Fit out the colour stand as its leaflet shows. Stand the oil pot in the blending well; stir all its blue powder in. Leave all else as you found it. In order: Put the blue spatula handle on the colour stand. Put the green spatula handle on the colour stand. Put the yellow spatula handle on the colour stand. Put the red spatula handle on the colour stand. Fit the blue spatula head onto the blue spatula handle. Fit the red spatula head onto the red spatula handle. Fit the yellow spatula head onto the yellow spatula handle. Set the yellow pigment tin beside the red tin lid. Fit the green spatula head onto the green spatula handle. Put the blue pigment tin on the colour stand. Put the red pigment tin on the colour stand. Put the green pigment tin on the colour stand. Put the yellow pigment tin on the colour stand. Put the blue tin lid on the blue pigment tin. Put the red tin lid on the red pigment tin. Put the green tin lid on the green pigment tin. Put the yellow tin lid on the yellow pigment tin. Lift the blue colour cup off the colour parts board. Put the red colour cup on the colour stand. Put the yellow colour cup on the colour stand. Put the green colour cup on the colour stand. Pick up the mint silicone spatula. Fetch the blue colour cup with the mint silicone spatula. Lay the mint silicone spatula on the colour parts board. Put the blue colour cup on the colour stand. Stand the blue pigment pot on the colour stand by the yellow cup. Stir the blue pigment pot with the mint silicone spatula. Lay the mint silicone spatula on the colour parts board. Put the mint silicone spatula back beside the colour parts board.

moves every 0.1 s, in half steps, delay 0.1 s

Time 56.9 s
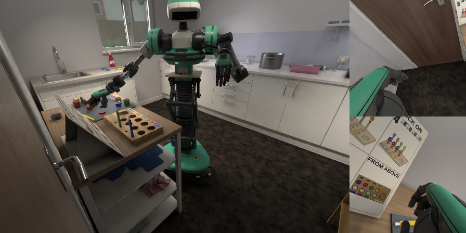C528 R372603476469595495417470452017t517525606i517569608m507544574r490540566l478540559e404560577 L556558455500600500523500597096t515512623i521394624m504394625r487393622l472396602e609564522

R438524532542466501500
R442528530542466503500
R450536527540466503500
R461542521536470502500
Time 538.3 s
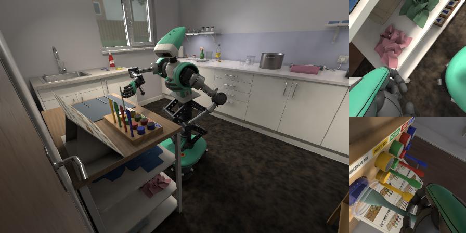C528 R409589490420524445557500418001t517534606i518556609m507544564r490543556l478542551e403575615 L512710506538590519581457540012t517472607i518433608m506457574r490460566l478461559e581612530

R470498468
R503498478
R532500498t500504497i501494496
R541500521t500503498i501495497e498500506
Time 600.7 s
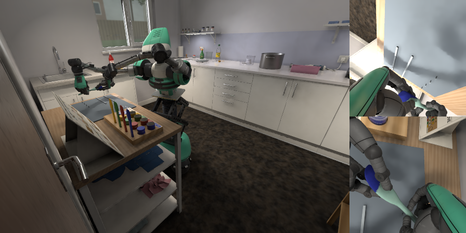C528 R335593529493585551521552417001t518535605i519558607m507544572r490540564l479539558e350570599 L355586528405532496480431431000t515462624i522448625m506448625r490458556l478458551e473527529

Rt501507497i501493497m500500497r500500497
Rm500500497l500500498
Rm500500497r500500497l500500498
Rm500500497r500500497l500500498
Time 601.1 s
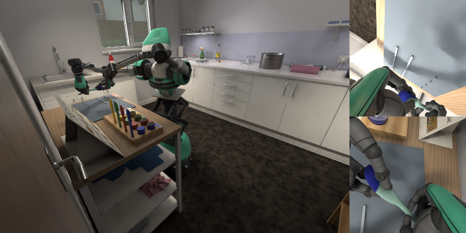C528 R335593529493585551521552417000t518535605i519557607m507544569r490540561l479540555e350570599 L355586528405532496480431431000t515462624i522448626m506448625r490458556l478458551e473527529

Rm500500497l500501498
Rm500500497r500501497l500501498
hold
Rm500500497l500501498
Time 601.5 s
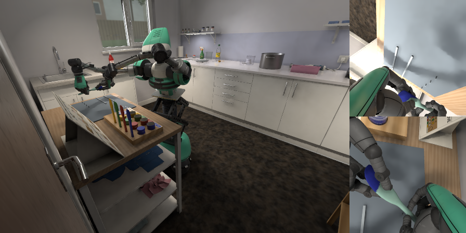C528 R335593529493585551521552417000t518535605i519557607m507544565r490541558l479541553e350570599 L355586528405532496480431431000t515462624i522448626m506448625r490458556l478458551e473527529

hold
Rm500501498r499501499
hold
Lt502486495i499509496m500506497
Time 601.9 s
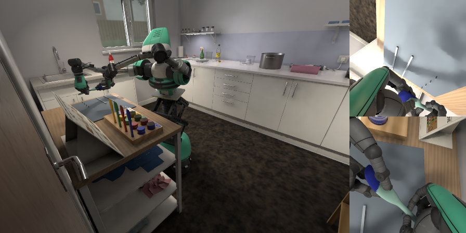C528 R335593529493585551521552417001t518535605i519557607m507545563r490542557l478541551e350570599 L355586528405532496480431431000t515462624i522448626m506448625r490458556l478458551e473527529

Rr500501499 Lt501495499i500503499m500502499
Lt500501500i500499500m500499500
Lt500501500i499498500m500499500
Lt500502500i499498500m500498500
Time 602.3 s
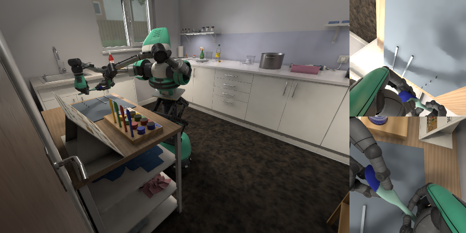C528 R335593529493585551521552417001t518535605i519557607m507545562r490543556l478541551e350570599 L355586528405532496480431431002t514464624i523447626m506446625r490458556l478458551e473527529

Lt500502500i500498500m500498500
Lt500506500i499493500m500493500r500501501l500501501
Lt500511500i500486500m500488500r500501504l500501504
Lm500488500l500501503
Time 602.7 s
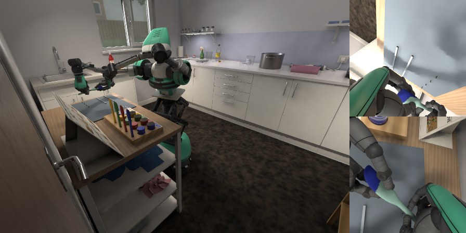C528 R336593529493585551521552417001t518535605i519557607m507545562r490543556l478541551e350570599 L355586528405532496480431431014t514469624i522440626m506440625r490458558l478459552e473527529

Lt501505500i501491500r500501507l501502505
Ll500500503
Lr500501505l500500503
Li501500500l500500502
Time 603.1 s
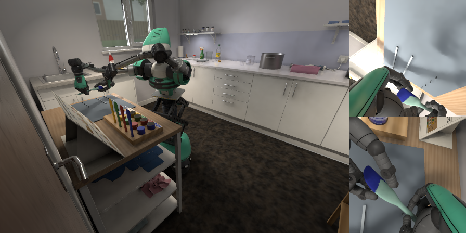C528 R336593529493585551521552417001t518535605i519557607m507545562r490543556l478541551e350570599 L355586528405532496480431431028t515475624i523431626m506432625r490460564l478460557e473527529

Ll501501502
Ll501501502
hold
L502498500
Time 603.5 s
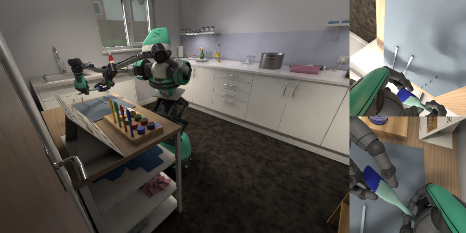C528 R336593529493585551521552417001t518535605i519557607m507545562r490543556l478541551e350570599 L355586528405532496480431431028t515474624i524431626m506432625r490460566l479461559e473527529

L506498500
L508496501
L512494501
L516492501
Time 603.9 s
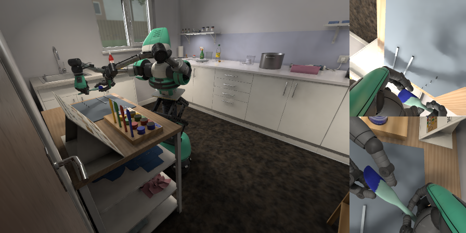C528 R336593529493585551521552417001t518535605i519557607m507545562r490543556l478541551e350570599 L357586528405532496480431431028t515474624i524431626m506432625r490460566l479461560e474526529

hold
hold
hold
hold
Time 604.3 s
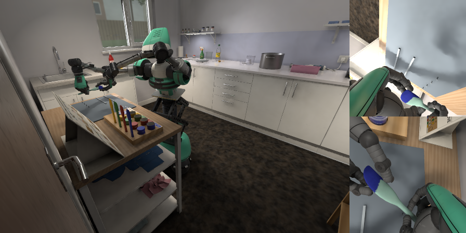C528 R336593529493585551521552417001t518535605i519557607m507545562r490543556l478541551e350570599 L358585528405532496480431431028t515474624i524431626m506432625r490460566l479461560e476525529

R492502501 L512496501
R482504499 L524492502
R468506498 L540486501
R460508497 L548484503
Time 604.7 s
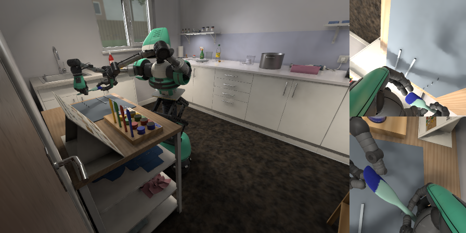C528 R332594529493585551522552417001t518535605i519557607m507545562r490543556l478541551e350569598 L362584529405532496480431431028t515474624i524431626m506432625r490460566l479461560e480522528

R450512495496508504500t500506498i501493496 L552480501
R447516493493514509500e500494500 L552478503504500500500
R453516493489520511500e497496510 L550474503508498499500e548472501
R464512494489522513500 L550472503512496499500e545472507
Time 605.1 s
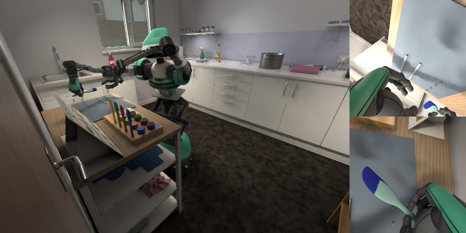C528 R322597527494587549512549414001t517535606i519557607m507545562r490543556l478541551e350568597 L373580529405531496481432429028t515474624i524431626m506432625r490460566l479461560e490516527

R474512496489522513500 L548468501516496501500e545474509
R476512496489522513500 L546466501520494501500e548480501
R474510494487522513500 L544464501522494501500
R472510496487522511500 L544462501522494501500
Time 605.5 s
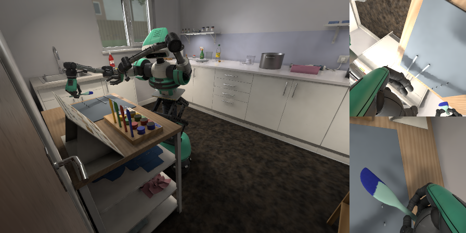C528 R316600526494590542495542409001t517535606i519557607m507545562r490543556l478541551e349570601 L382573530405531496484442420028t515474624i524431626m506432625r490460566l479461560e500512528

R472512498489522511500 L542460501522494501500
R470514500489524513500 L540462501522494501500
R468514500489524513500 L536466502520494499500e537486512
R466516498487522513500 L530470500514494499500e529486514
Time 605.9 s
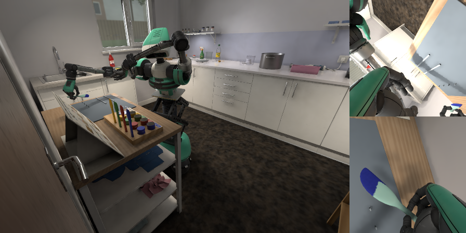C528 R310603525493593536477534409001t517535606i519557607m507545562r490543556l478541551e348572605 L390566530405532496489455411028t515474624i524431626m506432625r490460566l479461560e509510527

R462518500487522511500 L520476503510496499500e523490511
R460520501489522513500 L514484501508498501500e516498501
R460524501489522513500 L508492501e508500499
R460526497489522513500
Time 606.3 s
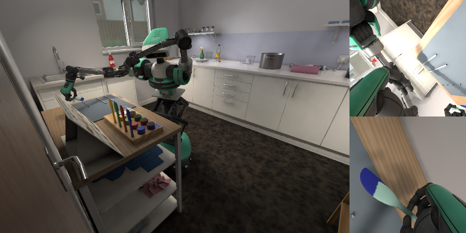C528 R302607525490595530460524411001t517535606i519557607m507545562r490543556l478541551e348573608 L394562530405531496491460409028t515474624i524431626m506432625r490460566l479461560e513509529

R458528497489522511500
R458534497489522511500 L500500500
R458536495487522513500
R458540495489524513500
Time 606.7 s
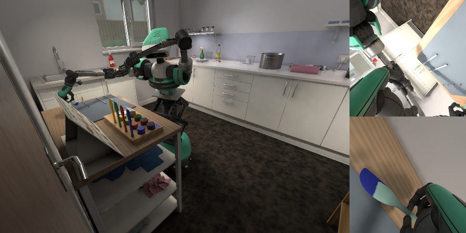C528 R294614523487596524445513417001t517535606i519557607m507545562r490543556l478541551e348576608 L394562530405531496491460409028t515474624i524431626m506432625r490460566l479461560e513509528

R461538493489522513500
R467534492491518511500
R474528494493514509500
R478524493494512506500
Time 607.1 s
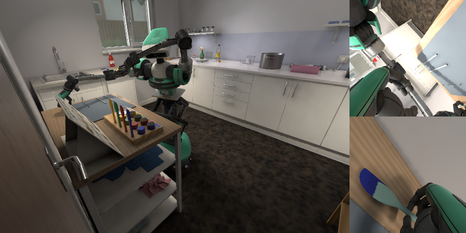C528 R286621522484597519434504425001t517535606i519557607m507545562r490543556l478541551e349579607 L394562530405531496491460409028t515474624i524431626m506432625r490460566l479461560e513509528

R484520495494508506500
R488514497496506504500
hold
hold
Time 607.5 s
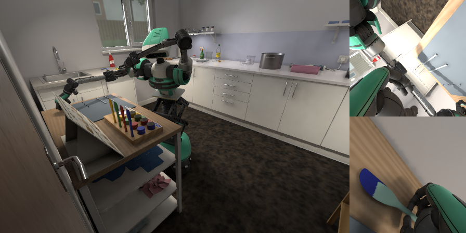C528 R284624521482597518431500428001t517535606i519557607m507545562r490543556l478541551e349580605 L394562530405531496491460409028t515474624i524431626m506432625r490460566l479461560e513509528

hold
hold
hold
R500502500500504502500
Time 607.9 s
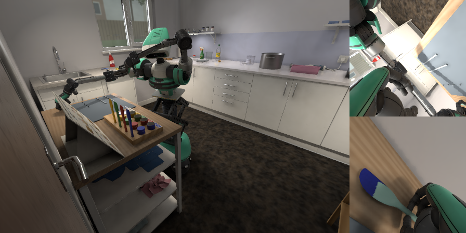C528 R284624521482597518431500428001t517535606i519557607m507545562r490543556l478541551e349580605 L394562530405531496491460409028t515474624i524431626m506432625r490460566l479461560e513509528

R500504500500512502500
R500508500500514500500
R500508500
R502508500
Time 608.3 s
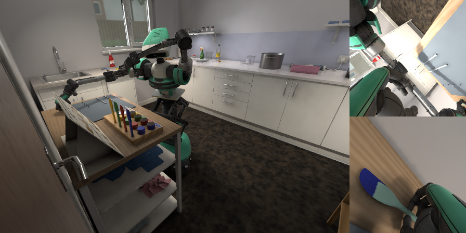C528 R283625521483597519426500433001t517535606i519557607m507545562r490543556l478541551e349581604 L394562530405531496491460409028t515474624i524431626m506432625r490460566l479461560e513509528

R502508500
R500506500
R500506500t502507497i501494497
R500504500
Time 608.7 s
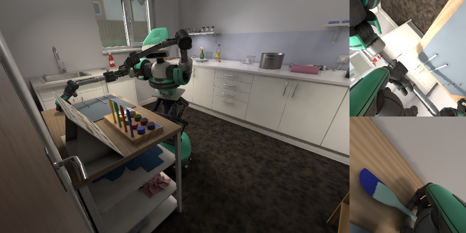C528 R284627521483597519426500433001t517535606i519557607m507545562r490543556l478541551e349581604 L394562530405531496491460409028t515474624i524431626m506432625r490460566l479461560e513509528

R500504500
R500504500
R500504500
R500506500
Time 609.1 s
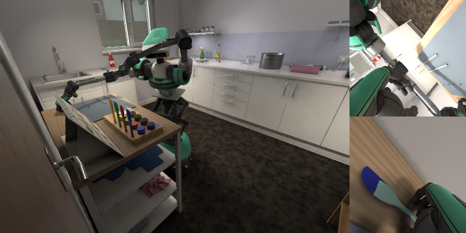C528 R284628521483597519426500433001t518535606i519557607m507545562r490543556l478541551e350582604 L394562530405531496491460409028t515474624i524431626m506432625r490460566l479461560e513509528

hold
R500500500
hold
hold
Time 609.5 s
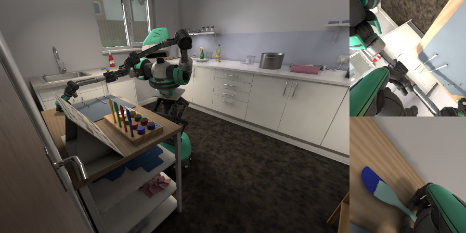C528 R284628521483597519426500433001t518535606i519557607m507545562r490543556l478541551e350582604 L394562530405531496491460409028t515474624i524431626m506432625r490460566l479461560e513509528

hold
hold
hold
Rt500504499i500497499
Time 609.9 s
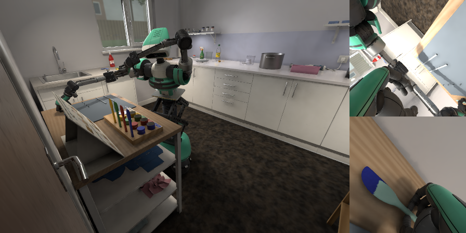C528 R284628521483597519426500433001t518535606i519557607m507545562r490543556l478541551e350582604 L394562530405531496491460409028t515474624i524431626m506432625r490460566l479461560e513509528

Rt500501500i500499500
Rt500499500i500501500
Rt500498500i500501500
Rt501497501i500502500
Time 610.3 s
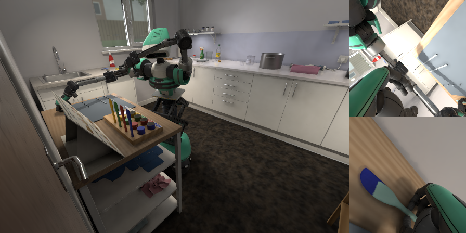C528 R284628521483597519426500433003t518534606i518558607m507545562r490543556l478541551e350582604 L394562530405531496491460409028t515474624i524431626m506432625r490460566l479461560e513509528

Rt500497501i499503500
Rt500492501i499509500m500499504r500498502l500499502
Rt500491501i499510500m500498507r500498506l500499503
R502500502t499491501i499506500m500498508r500500505l501497504
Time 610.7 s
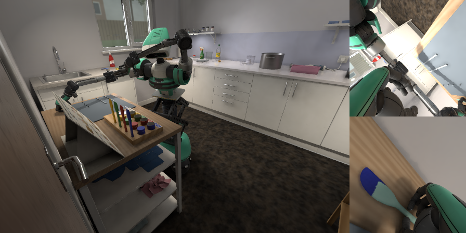C528 R284628521483597519426500433012t518527606i518566607m507544566r490541558l478541553e350582604 L394562530405531496491460409028t515474624i524431626m506432625r490460566l479461560e513509528

Rt499495500i499502501m500500506r500499503l501499505
Rt500499500i500499501m500501506r500499506l501499505
Rt500502499i500499500m500501503r500499504
Rt500506499i500496499m500500499r500500501l500501500
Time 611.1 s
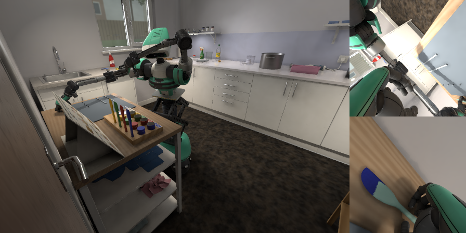C528 R284628521483597519426500433016t517525606i517567607m507544574r490540565l479539559e349582604 L394562530405531496491460409028t515474624i524431626m506432625r490460566l479461560e513509528

Rt500509498i501494498m500500497r500500497l501500497
Ri501494498m500500497r500500497l501500497
R500498500t500498501i499503501m500500502r500500502l500500502
R500494500i499505502m500500502
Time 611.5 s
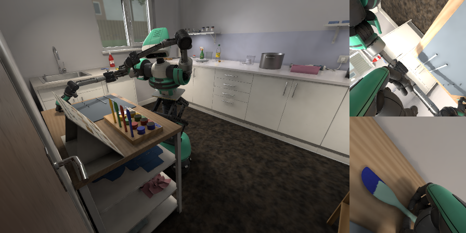C528 R284628521483597519426500433006t517532605i518562606m507544571r490540563l479539557e349582604 L394562530405531496491460409028t515474624i524431626m506432625r490460566l479461560e513509528

R500490500
R500488500m500500502r500500502l500500501
R500486500r500500501
R500478500
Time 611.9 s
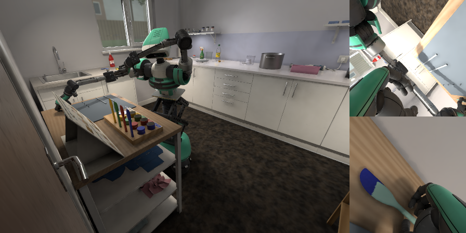C528 R284626521483597519426500433013t517527606i517567607m507543574r490540566l478539559e349581604 L394562530405531496491460409028t515474624i524431626m506432625r490460566l479461560e513509528

R500468498
R502452502
R507436508
R513424519
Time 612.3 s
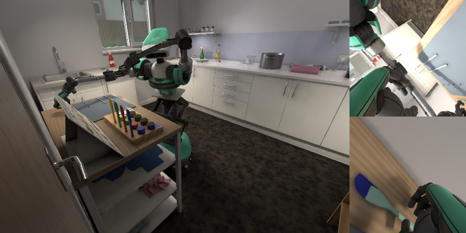C528 R284617521483597519426500433013t517527606i517567608m507543574r490540566l478539560e349578605 L394562530405531496491460409028t515474624i524431626m506432625r490460566l479461560e513509528

R524426530
R533434542
R537444552
R540450558
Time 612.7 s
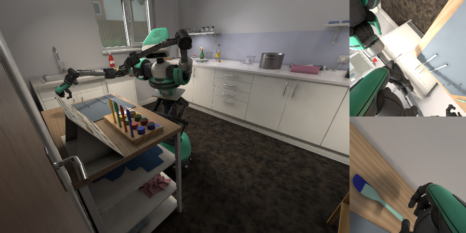C528 R290603529482597518426499433013t517527606i517567608m507543574r490540566l478539560e347575614 L394562530405531496491460409028t515474624i524431626m506432625r490460566l479461560e513509528

R544456559
R544462557
R539470552
R531476542
